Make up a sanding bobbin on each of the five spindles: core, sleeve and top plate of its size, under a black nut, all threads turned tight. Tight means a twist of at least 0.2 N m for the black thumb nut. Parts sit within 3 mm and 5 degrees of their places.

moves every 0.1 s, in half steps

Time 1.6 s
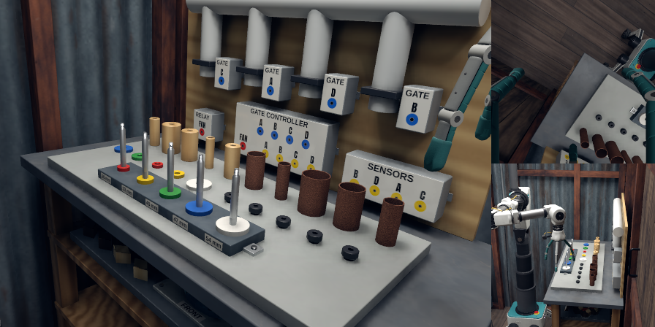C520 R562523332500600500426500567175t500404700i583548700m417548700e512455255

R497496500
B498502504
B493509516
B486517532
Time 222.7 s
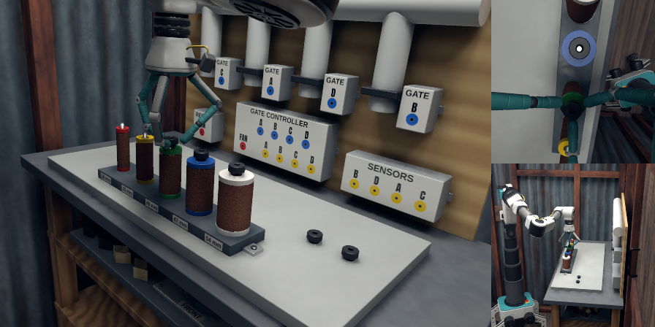C520 R470557417500600500408500462033t500477667i520511667m480511667e504485332

R497496500500352500500
R497498500500352500500
R497498500500352500500
R497498500502352499500
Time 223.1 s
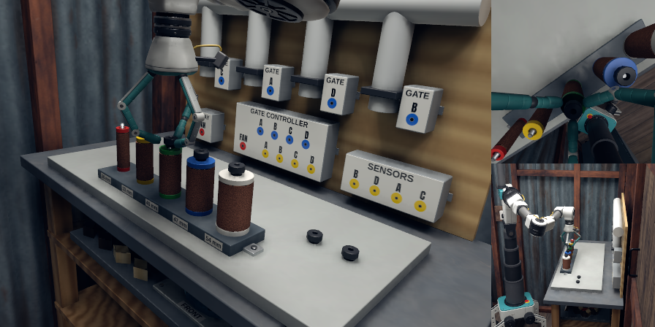C520 R470557417500600500468500405033t500477667i520511667m480511667e504484332

R496496498502358499500
R496496498502398499500
R498496497500444500500
hold
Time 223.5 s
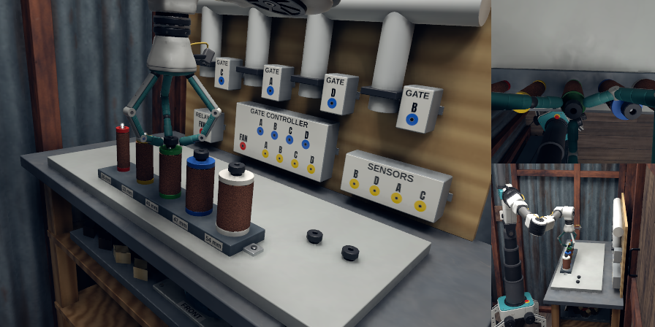C520 R470557417500600501531501405033t500477667i520511667m480511667e505483332

R499498498
R497498500
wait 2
Rt500503500i498499500m502499500
R497498500500502500500t500505500i496498500m504498500
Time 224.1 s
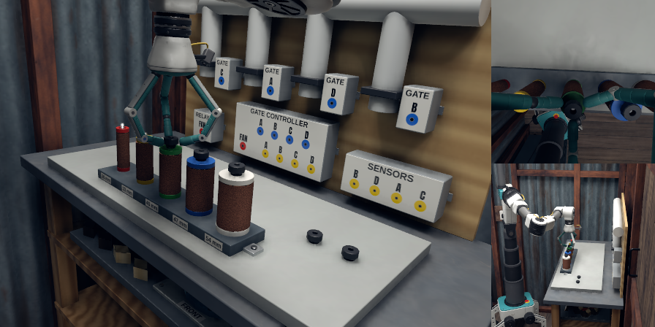C520 R470557417500600500533500406030t500479667i519510667m481511667e505483332

R497498500500506500500
R497498500500512500500t500505500i496498500m504498500
R497498500500530500500t500505500i496498500m504498500
R497498500500552500500t500499500i500500501m504498500
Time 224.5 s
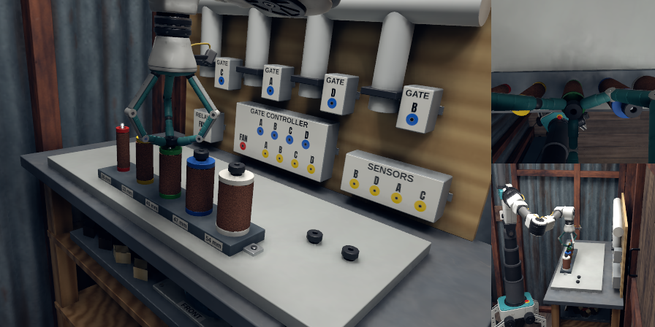C520 R470557417499600500523500403022t500483668i516509668m485509668e505483332

R496498498500586500500t500502498i497499498m503498498
R496498498500616500500t500507495i492496495m507495495
R497498500500636500500t500509495i490495494m508494495
R497498500499646498500
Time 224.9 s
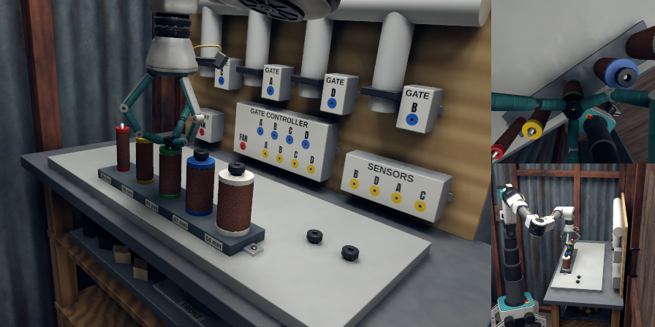C520 R470557417499600500470500405021t500483666i515508667m486509666e504484332

R497498500499648498500t500508496i490495495m508494495
R497498500500650500500t500510495i489494494m510493494
R497498500500648500500t500511494i487493493m511493493
R496498498500648500500
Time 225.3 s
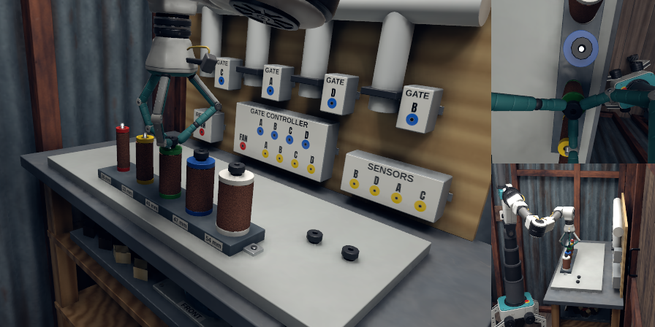C520 R470557417500600500405500470020t500484666i515508666m486508666e504485332

R496498498500648500500t500510495
R496496498500650500500
R496498498500650500500
R496498498500648500500
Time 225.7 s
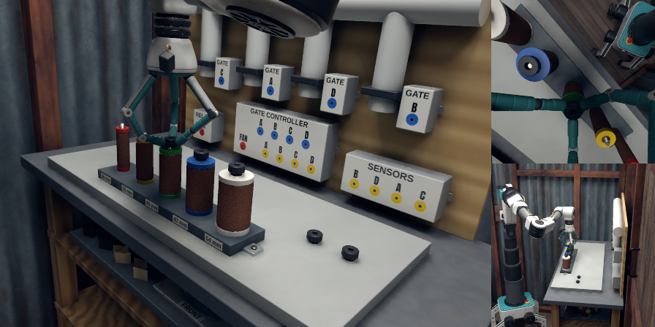C520 R470557417500600500415500552020t500484666i514508666m486508666e504487332

R497498500500648500500
R497498500500648500500
R497498500500648500500
R497498500500648500500
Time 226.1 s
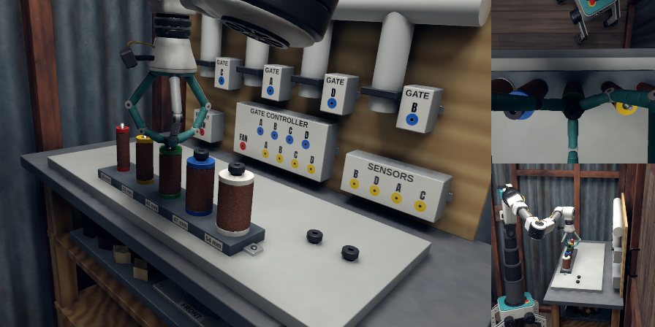C520 R470557417500600500482500598020t500484666i514508666m486508666e503489332

R497498500498648501500
R497498500498650501500
R497498500500650500500
R497498500500650500500
